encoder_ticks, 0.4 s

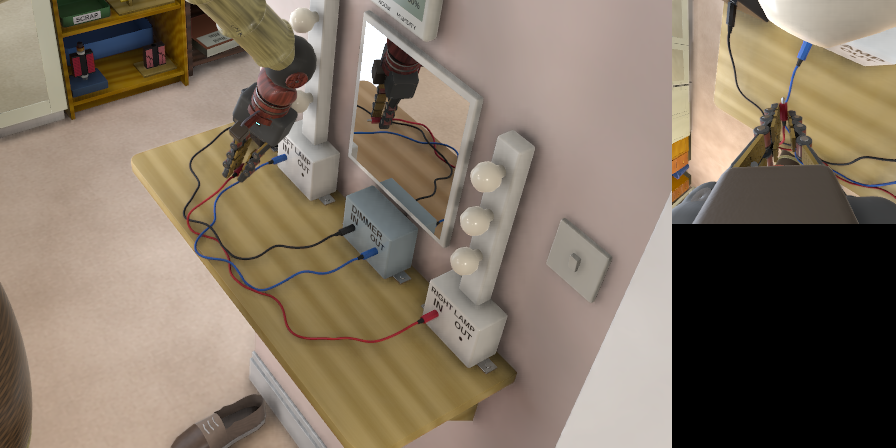R joints 14 42 26 72 25 49 -40, 673 -69 998, -4 34 -94, 13 -93 -34, 11. Torso joints 412. Base. Camera -221 -862 1990, 61 40 -68, 60 -80 8
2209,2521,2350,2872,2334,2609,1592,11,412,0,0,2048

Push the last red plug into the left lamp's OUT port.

2274,2580,2336,2816,2415,2608,1660,0,412,0,0,2048
